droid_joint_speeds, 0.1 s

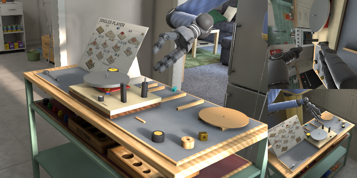R joints 10 62 -43 142 25 -70 -134, 658 -308 194, 88 -6 -48, -48 1 -88, 55, tips 0 -43 177, 15 36 192, -15 35 192. Torso joints 810. Base. Camera 1515 589 500, -59 -73 -33, -78 62 3

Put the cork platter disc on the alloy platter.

[0.61, 0.19, -0.26, 0.02, -1.65, -0.12, 1.75, 0.64, 0.000, 0.000, 0.000, 0.000, 0.000, 0.000, 0.000, 0.000, 0.000, 0.001, 0.000, 0.000, 0.00]
